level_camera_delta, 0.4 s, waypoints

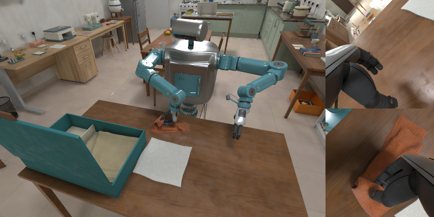R -18 738 854, -79 59 20, 57 81 -15, 4, tips 16 38 124, 20 57 125, 4 57 124. L 378 690 693, 0 100 0, 32 0 95, 64, tips 15 -7 124, 21 -86 125, 4 -86 126. Base. Camera 1592, -1 60 80, 100 2 0

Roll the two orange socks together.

R494492504501501502496t501514495i500491497m500497499 L500500500500500500501t500500500i500500500m500500500
